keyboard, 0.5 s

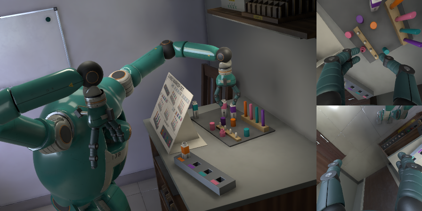R -222 486 920, 0 100 0, 38 0 93, 126, tips 0 -75 146, 12 74 147, -12 74 147. L 239 665 1580, 0 100 0, 96 0 -27, 44, tips 0 31 145, 12 -30 147, -12 -30 147. Base. Camera 832, -5 37 93, 99 14 0

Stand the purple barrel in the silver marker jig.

L> d36 f15 w100 q12 x1
